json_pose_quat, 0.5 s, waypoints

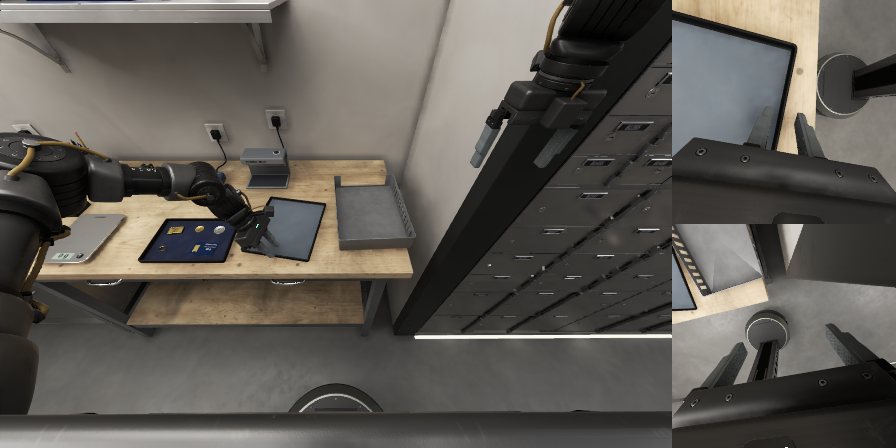R 489 -321 1307, 0 0 -100, 0 -100 0, 110. L 549 200 947, -8 -41 -91, -98 19 0, 32. Camera 129 -1 1534, 67 0 -74, 0 -100 0
{"right": {"position": [0.489, -0.321, 1.307], "rotation": [0.000, -1.000, 0.000, 0.001], "gripper": 0.110}, "left": {"position": [0.549, 0.200, 0.947], "rotation": [0.167, 0.623, -0.752, 0.138], "gripper": 0.032}}

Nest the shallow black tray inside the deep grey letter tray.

{"left": {"position": [0.549, 0.200, 0.920]}}
